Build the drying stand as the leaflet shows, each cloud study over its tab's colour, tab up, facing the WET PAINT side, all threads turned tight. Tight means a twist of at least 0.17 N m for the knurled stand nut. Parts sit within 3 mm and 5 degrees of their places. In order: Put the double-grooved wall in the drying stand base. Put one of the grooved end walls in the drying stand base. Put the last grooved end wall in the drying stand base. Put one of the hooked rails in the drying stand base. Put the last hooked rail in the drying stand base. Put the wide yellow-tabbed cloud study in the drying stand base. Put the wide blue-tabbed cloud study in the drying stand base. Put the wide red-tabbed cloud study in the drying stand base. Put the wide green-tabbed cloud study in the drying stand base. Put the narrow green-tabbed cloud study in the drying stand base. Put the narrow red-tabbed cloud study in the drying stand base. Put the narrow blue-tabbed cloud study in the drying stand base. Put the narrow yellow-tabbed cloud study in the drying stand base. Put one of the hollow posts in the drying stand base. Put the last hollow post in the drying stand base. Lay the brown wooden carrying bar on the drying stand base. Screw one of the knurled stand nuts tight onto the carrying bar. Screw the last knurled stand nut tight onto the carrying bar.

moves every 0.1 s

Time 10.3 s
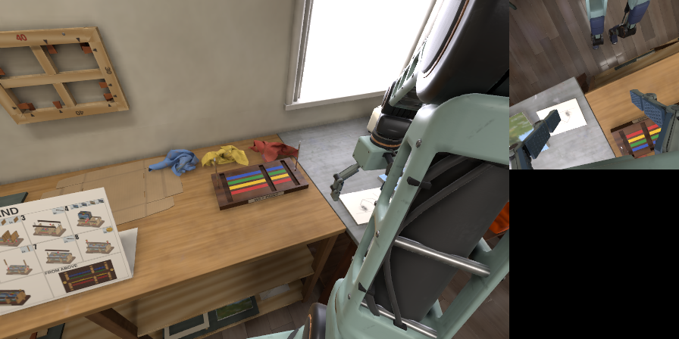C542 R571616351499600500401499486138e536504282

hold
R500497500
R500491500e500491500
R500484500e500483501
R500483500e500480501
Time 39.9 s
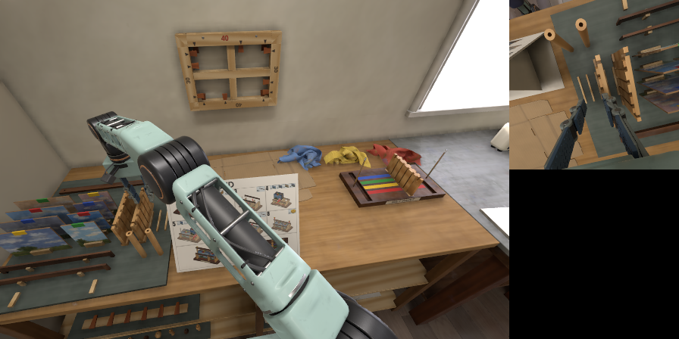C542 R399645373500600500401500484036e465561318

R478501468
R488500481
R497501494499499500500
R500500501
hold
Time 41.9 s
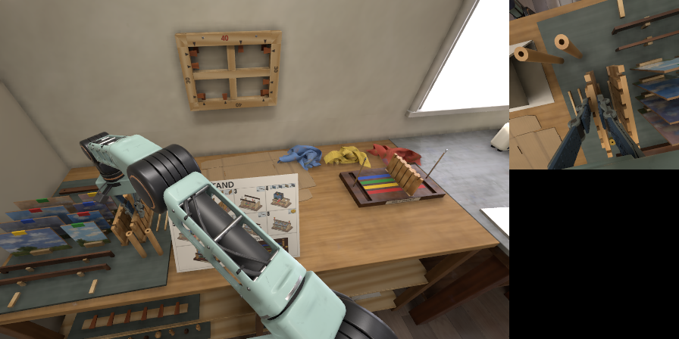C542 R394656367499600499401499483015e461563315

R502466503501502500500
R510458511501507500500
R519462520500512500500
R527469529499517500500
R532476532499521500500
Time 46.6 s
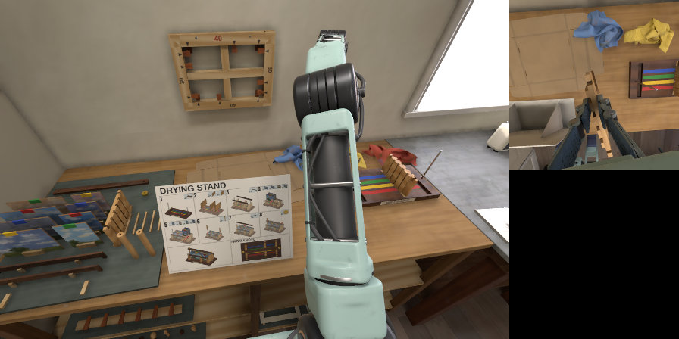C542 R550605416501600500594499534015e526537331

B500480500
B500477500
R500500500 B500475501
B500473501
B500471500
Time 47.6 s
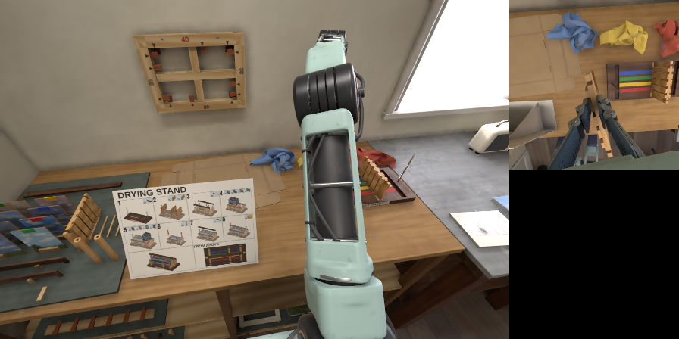C542 R550605416500600500594500534015e524537331

B500463501
B501462501
B501461500
B500459500
B500460500
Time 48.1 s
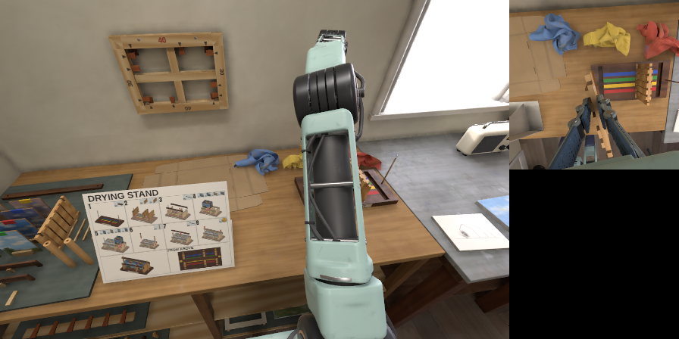C542 R550605416500600500594500534015e524537331

B500460500
B500460500
B500460501
B500460501
B500461500
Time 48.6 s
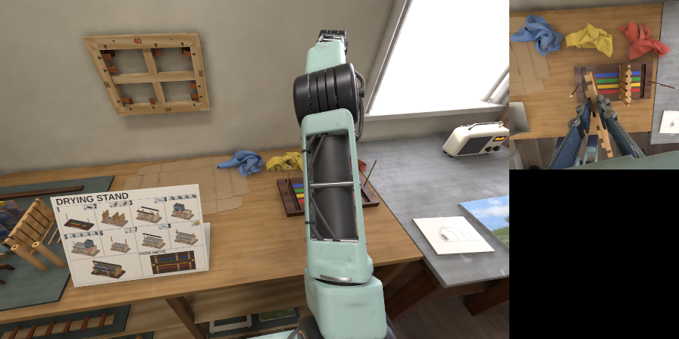C542 R550605416500600500594500534015e524537331

B500462500
B500463500
B500463500
B500464500
B500466501
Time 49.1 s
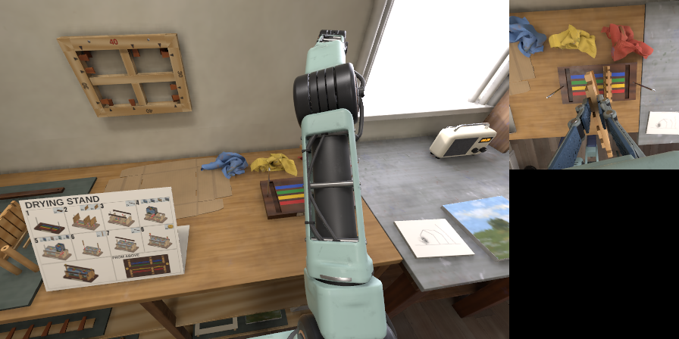C542 R550605416500600500594500534015e524537331

B500468501
B500470500
B500471500
B500473500
B500475500
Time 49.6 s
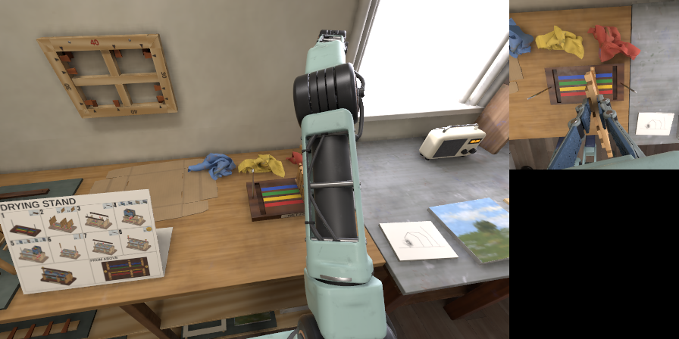C542 R550605416500600500594500534015e525537331

B500477500
B500479500
B500482500
B501485501
B501487501
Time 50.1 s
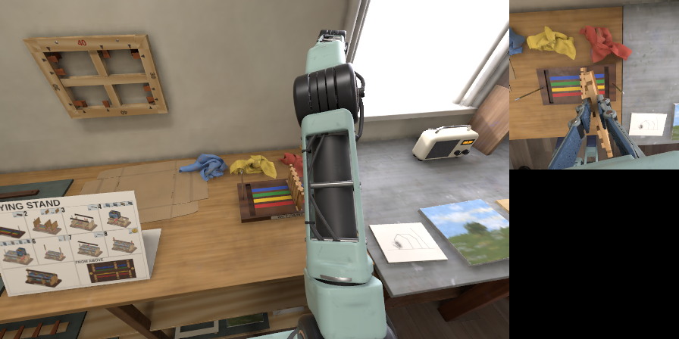C542 R550605416500600500594500534015e526537332

B500489500
B499492500
B500495500
hold
hold
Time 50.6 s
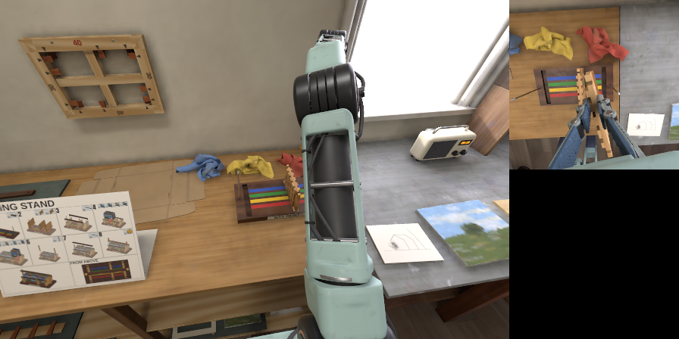C542 R550605416500600500594500534015e526537331

hold
hold
hold
R513492503500506500500
R526486506500513501500
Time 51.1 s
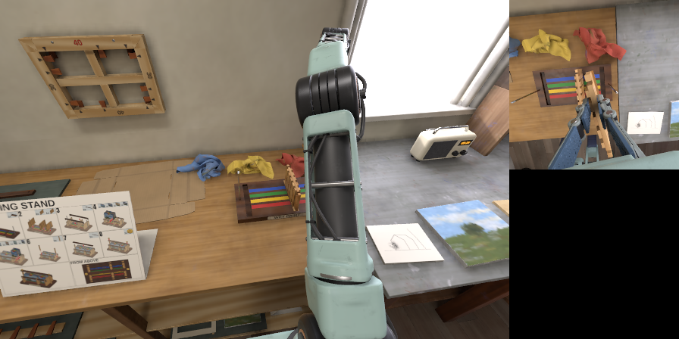C542 R554603417501600500596499528015e528538332

R531496507500514501500
R527513506500512501500
R515530504500508500500
R506543502
R500552501
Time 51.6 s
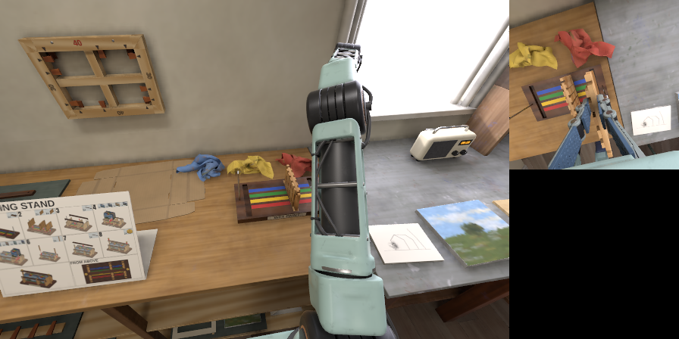C542 R563617420499600500599501513015e534545337

R499555500
R500556499
R499556500
R499549500
R500541499
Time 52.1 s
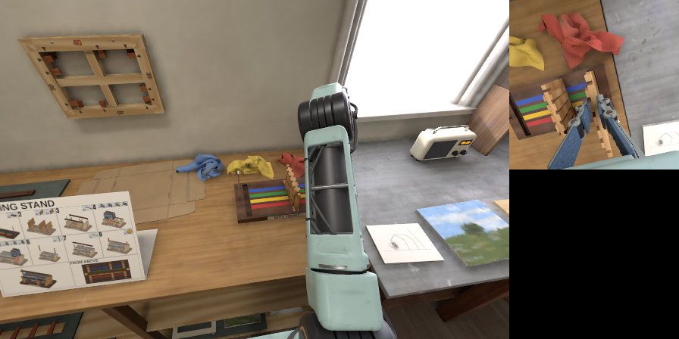C542 R563643419499600500599501513015e532551340

R501523500
R500507500
hold
hold
hold
hold
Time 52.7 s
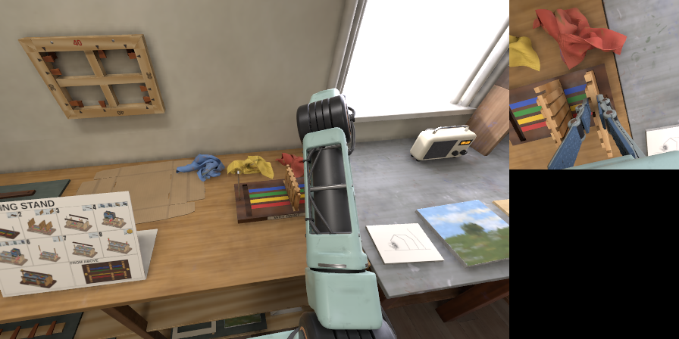C542 R563650419500600500599500513015e531553342

R500504500
R500508500501500499500
R500510500
R500509500
R500510500
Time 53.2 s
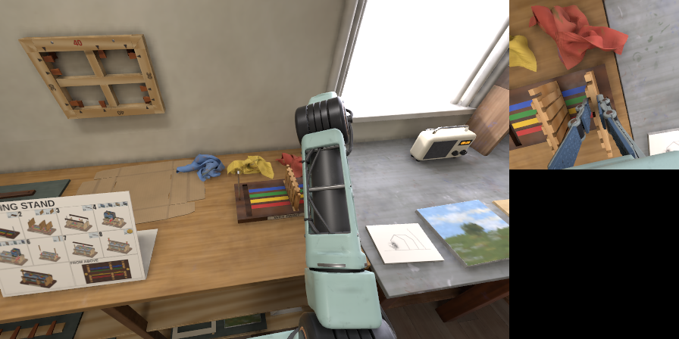C542 R563654420501600501599499513015e531554342

R500510500
R500506500
hold
hold
hold
R500500500500500500521
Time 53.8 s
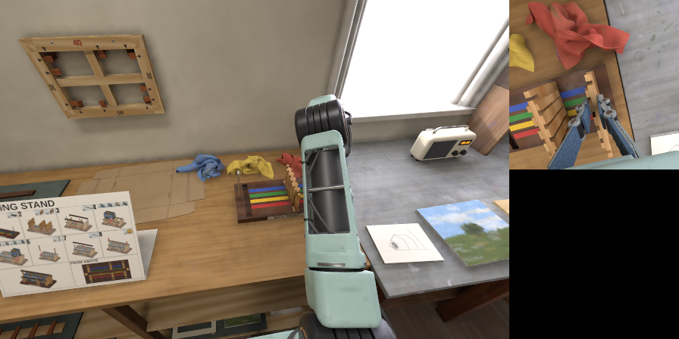C542 R563656420500600501599499513015e531556343

hold
hold
hold
hold
hold
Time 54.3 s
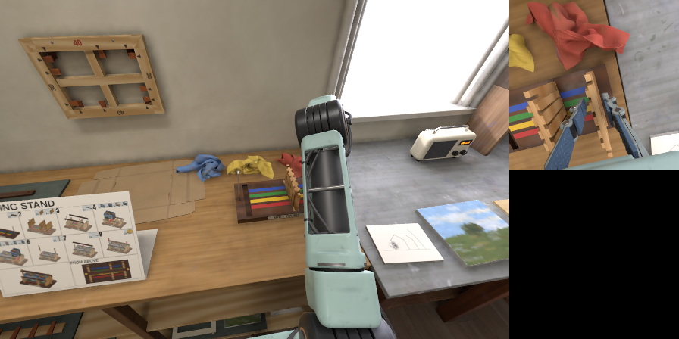C542 R563656420500600501599499513036e531556343

R500491500
R500473500
R500457500
R500449499
R500448499500499500500
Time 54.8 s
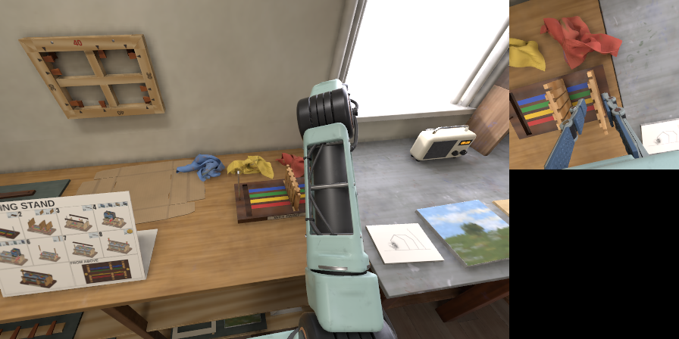C542 R563638419500600501599499513036e531549340

R498448500
R490456497499495500500
R479469493499489500500
R470481491499484500500
R466492490499482500500
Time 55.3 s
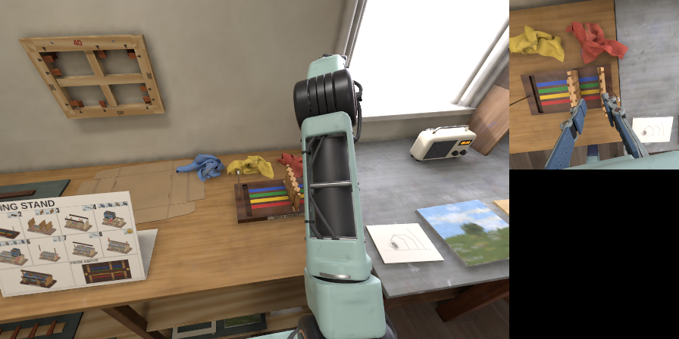C542 R555620417500600501596499528036e527539334

R465500490499481500500
R465505489500481500500
R466507489500482500500
R466507489499482500500
R465508490499482500500
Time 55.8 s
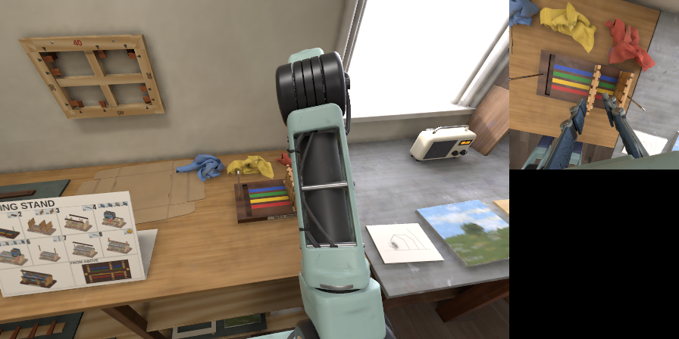C542 R536622411500600501581499559036e518532327

R466508490500482500500
R467507490500483500500
R472506491500485500500
R480505494499489500500
R492502497
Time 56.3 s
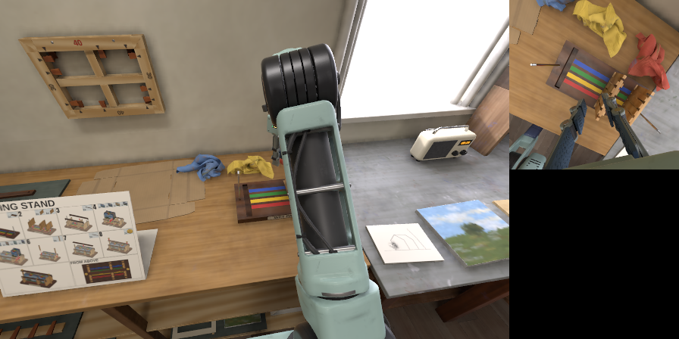C542 R521626407501600501561499579036e513528323

R498501500500499501500
R500500500
hold
hold
hold
B500502500
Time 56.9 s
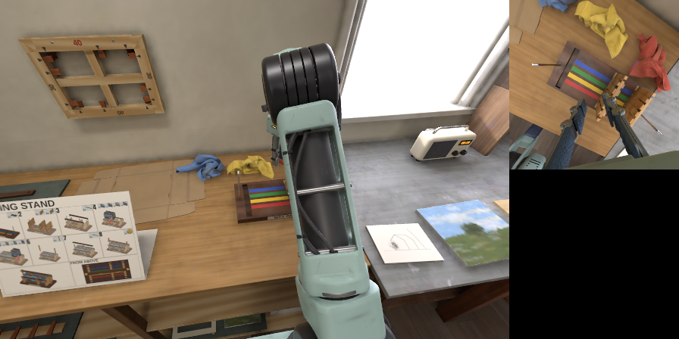C542 R520626406500600501560499580036e513528323

B500505500
B500508500
B500510500
B500512500
B500514500
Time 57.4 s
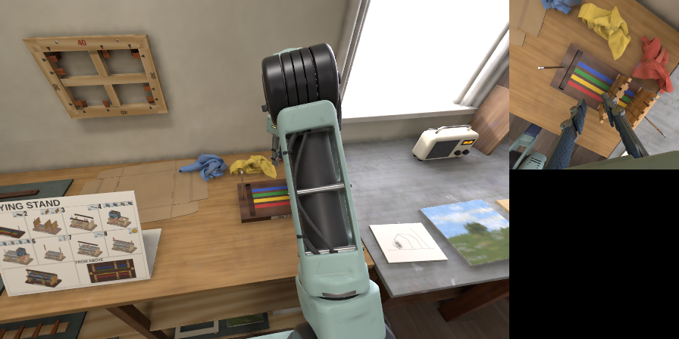C542 R520626406500600501560499580036e513528323

B500517500
B500519500
B500521500
B500523499
B500526499
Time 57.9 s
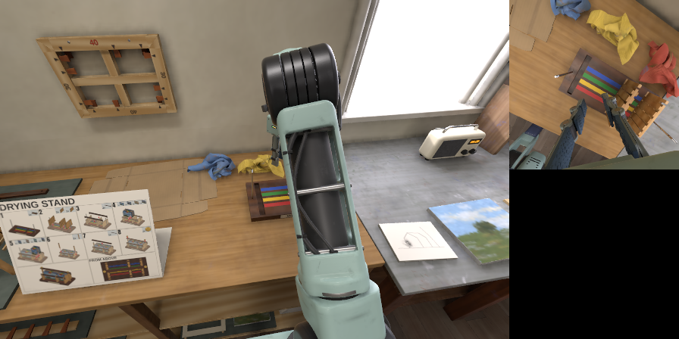C542 R520626406500600501560499580036e513528323

B500527500
B500529500
B500530500
B500532500
B500534500
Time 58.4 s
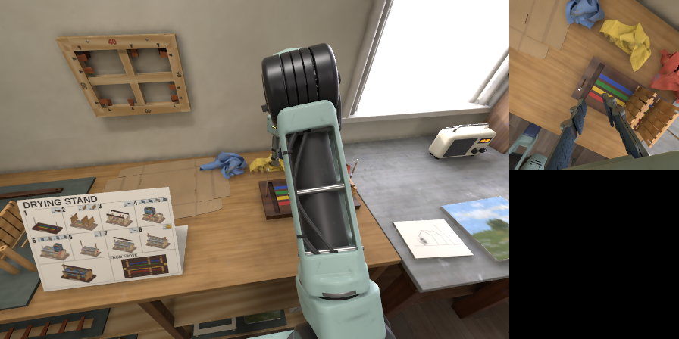C542 R520626406500600501560499580036e513528323

B500536499
B500536499
B500537500
B500538500
B500539500
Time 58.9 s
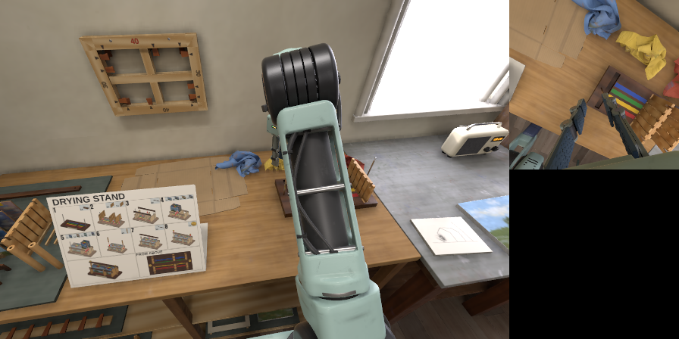C542 R520626406500600501560499580036e513528323

B500540500
B500540500
B500540499
B500540499
B500541500
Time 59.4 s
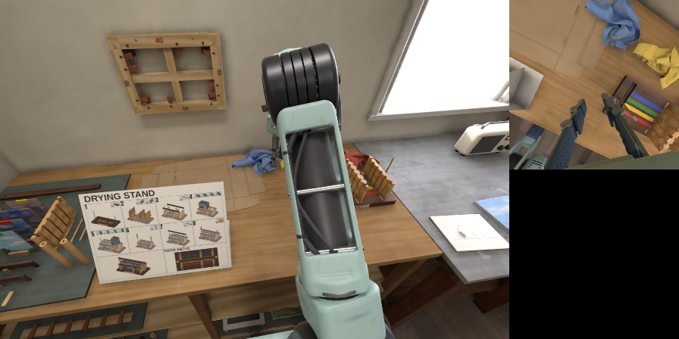C542 R520626406500600501560499580036e513528323

B500541500
B500540500
B500539499
B500538499
B500539500
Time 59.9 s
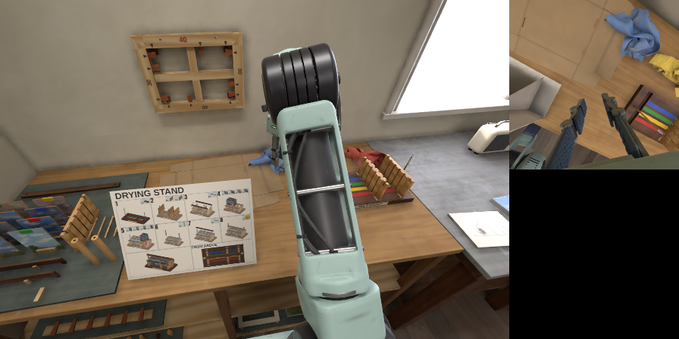C542 R520626406500600501560499580036e513528323

B500537500
B500536500
B500535500
B500534500
B500533499
